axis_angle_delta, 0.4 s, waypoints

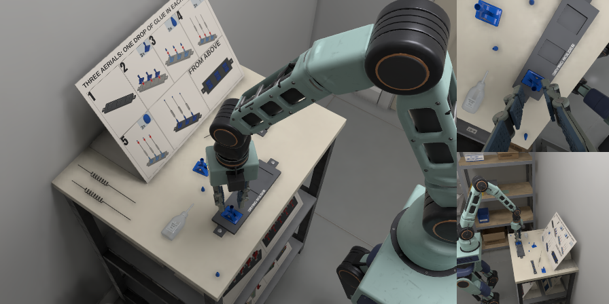R 417 112 74, 0 1 -100, -70 -71 -1, 31. Base. Camera 111 557 1084, 32 -45 -83, -82 -57 0

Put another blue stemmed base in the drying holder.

position: 6.6 -3.3 3.4; rotation: 0.01 -0.02 1.00 5.1; gripper: 3.6
base: 0.0 0.0 0.0
